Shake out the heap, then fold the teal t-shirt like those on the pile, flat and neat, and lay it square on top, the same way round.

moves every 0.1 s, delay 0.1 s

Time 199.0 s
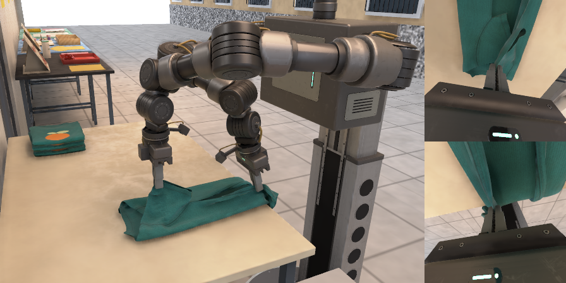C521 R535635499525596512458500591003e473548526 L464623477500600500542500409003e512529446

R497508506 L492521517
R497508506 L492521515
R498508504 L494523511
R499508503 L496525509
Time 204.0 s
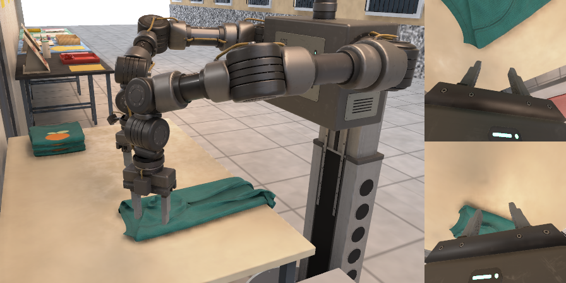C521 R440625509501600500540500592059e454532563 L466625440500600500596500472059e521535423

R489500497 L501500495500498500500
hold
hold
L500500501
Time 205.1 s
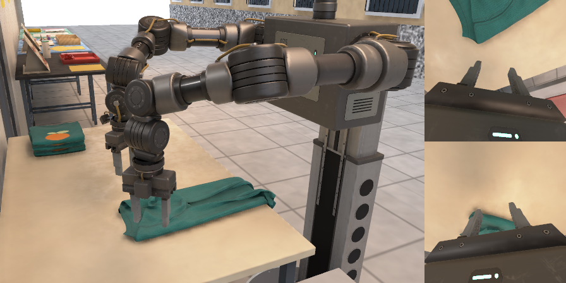C521 R437625508500600500543500590059e454532562 L466625439500600500596500473059e521535422

R501507485501511500497 L493507509500486499497
R501509481501514499500 L491509512500482499500
R501509481501515499500 L492509511500481499500e491505518
R501509481500515500500 L491509511500482499497e490507520
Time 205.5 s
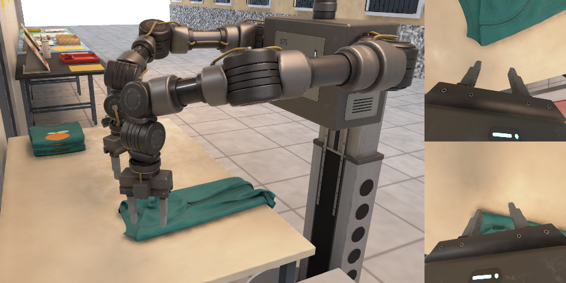C521 R438628502501600501556498583056e456536554 L464628442501600500600499492056e518538429

R501508481500515500500 L491508511500482499497e491510520
R501509482501515499500 L492510512500482499500e492513520
R500508481501515499496 L491508512500482499500
R501509481501514500500 L492509511500482499500
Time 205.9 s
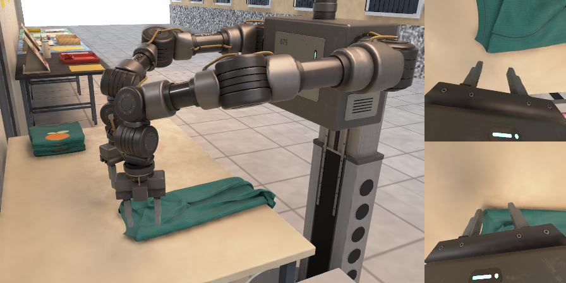C521 R438631495503600502572497569052e461541544 L460631447503600501598497518053e514542437

R501509481500514500500 L492509511500482499496e493508524
R501508482500515500500 L491508511500482499500e493507527
R501508483501514499500 L491507511499483499500e494507528
R500505489501509500500 L495504507500489500500e496508516
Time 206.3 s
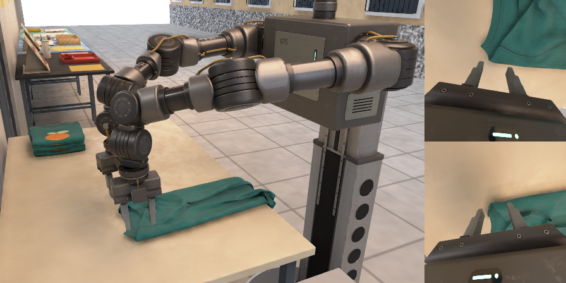C521 R438635487504600502585496552052e467546533 L456635451504600502590495542049e511546448

R500502495 L498502503e498503505
L500500499
hold
hold
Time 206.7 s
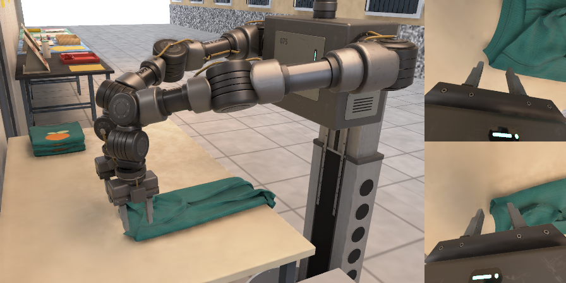C521 R438636485504600502588496548052e469547531 L456636452504600502588495548049e511547449

hold
hold
L501500499
hold
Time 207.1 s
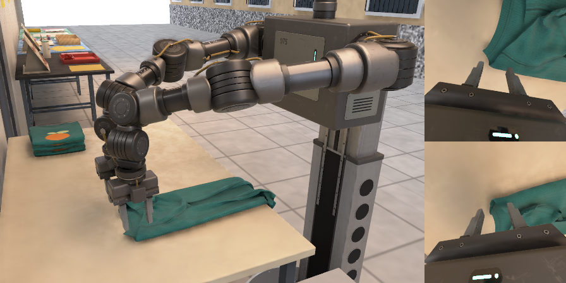C521 R438636485504600502588496548052e469547531 L455636452504600502588495548049e511547449

hold
hold
hold
Le499498501
Le499495499
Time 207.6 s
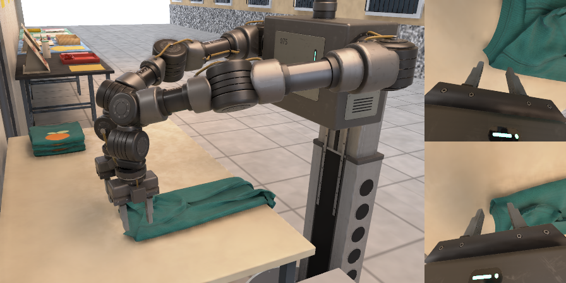C521 R438636485504600502588496548052e469546531 L456636452504600502588495548049e511546449

R501503500 L500502500
R501507500 L500507500
R501510499 L500511500
R501512499 L500513500
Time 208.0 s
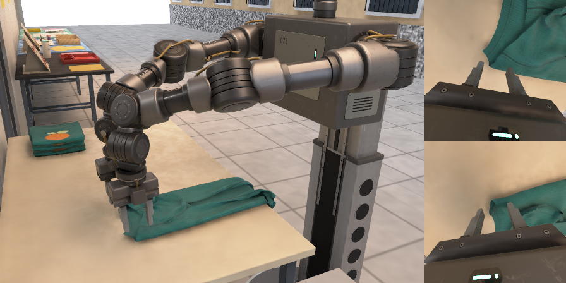C521 R439638485504600502588496548052e470548530 L456638452504600502588495548049e511547450

R501513499 L500512501
R501512500 L499511501
R501512500 L500512501
R501512500 L500512501
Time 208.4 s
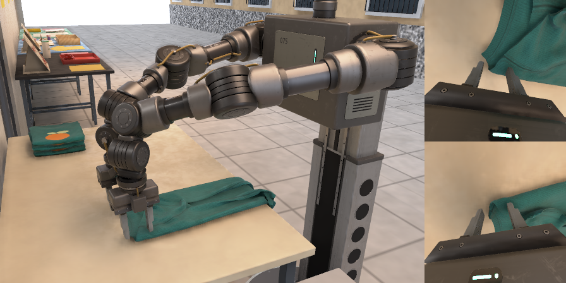C521 R439643485504600502588496548052e472552529 L455643452504600502588495548049e511552453

R501510499 L499509501
L500505500
hold
hold
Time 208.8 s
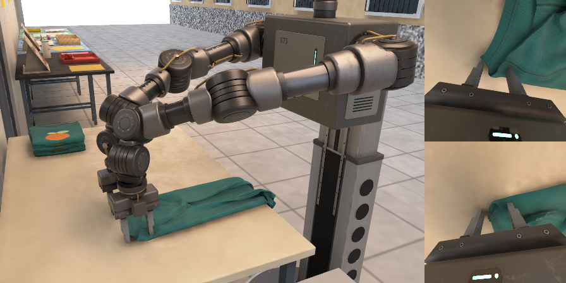C521 R439645485504600502588496548052e473554527 L455645453504600502588495548049e511554455

R499502500499500500469 L499502500500500500470
hold
hold
R500502500500500500500 L500501499499500500500
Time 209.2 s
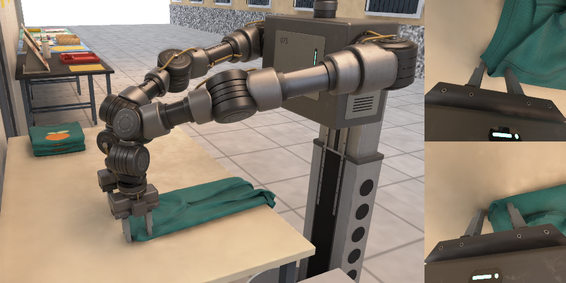C521 R439645485504600502588496548036e472554528 L455645453504600502588495548029e511554455

hold
L499502499
R499503499500500500497
hold
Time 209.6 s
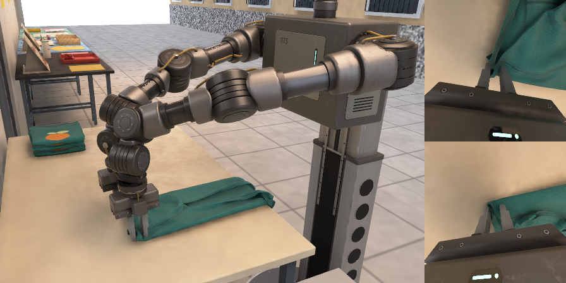C521 R439645485504600502588495548019e473554528 L456645453504600502588496548020e511554455

hold
hold
R499502499500500500491 L499502499500500500490
R499502499500500500491 L499502499500500500490
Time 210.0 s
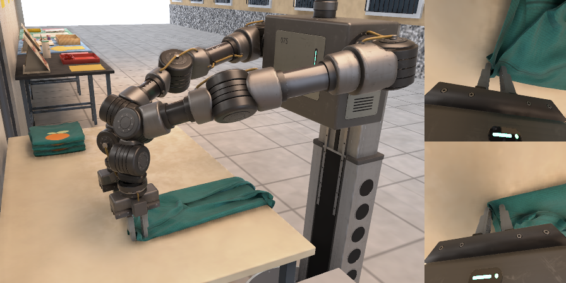C521 R439645485504600502588495548011e473554527 L455645453504600502588495548016e511554455

R499503500500500500495 L499502499500500500492
R499503500499500500495 L500502499500500500494
R499503500499500500495 L500502499500500500494
L499502499500500500495
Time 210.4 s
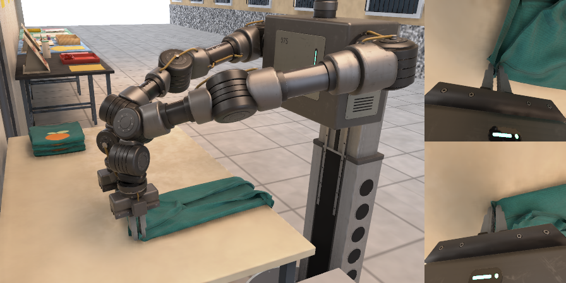C521 R439645485504600502588496548005e473554528 L456645453504600502588495548005e511554455

hold
hold
R500503500500500500490
hold
hold
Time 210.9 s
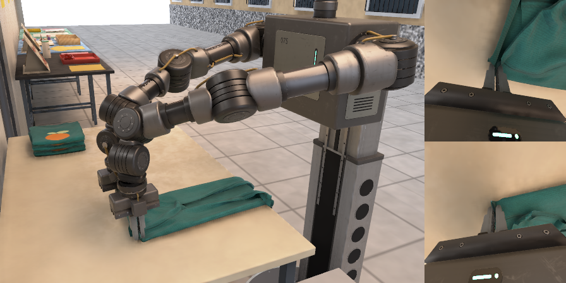C521 R439645485504600502588496548005e472554528 L455645453504600502588495548005e511554456

hold
hold
hold
L499501499500500500510e500497495
L499500499500500500525
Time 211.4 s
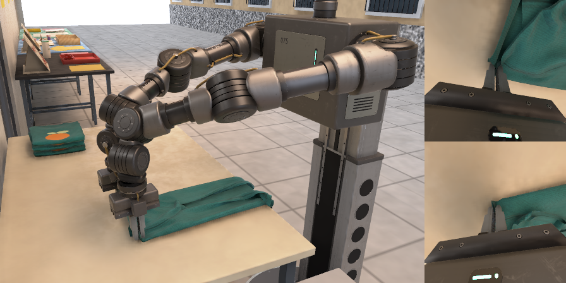C521 R439645485504600502588496548004e472554528 L455645453504600502588495548005e511553455

L499499498
L499498499500500500517
L500490499
L502481499500500500505
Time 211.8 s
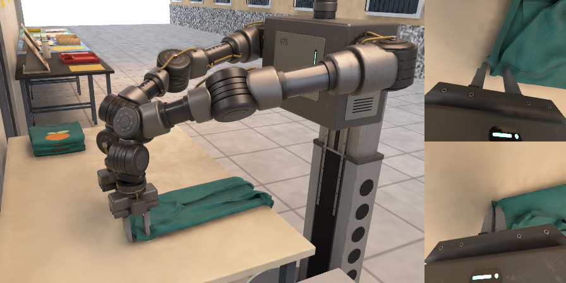C521 R439645485504600502588496548004e472554529 L455644452504600502588495548035e511552453

L503475499e500474479
L504478499e501477482
L502486500e501485490
hold
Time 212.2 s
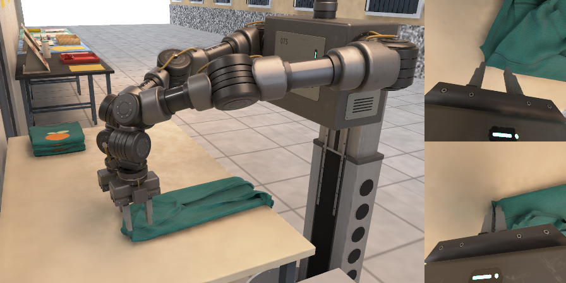C521 R439645485504600502588496548004e472554529 L456635452504600502588496548040e511543446

hold
L499500499
hold
L506499501500503499500
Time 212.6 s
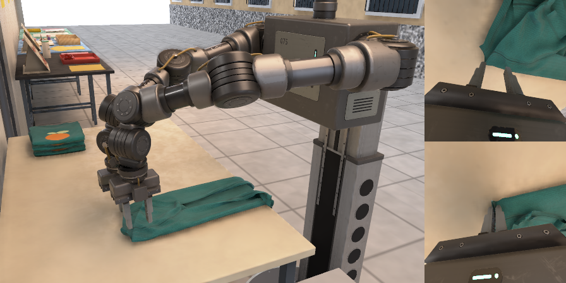C521 R439645485504600502588496548004e472554529 L456635452504600502588495548040e511543446

L517498503502510499500
L527497504503515498500
R500503499 L531496504504517498500
L531495505504517498503
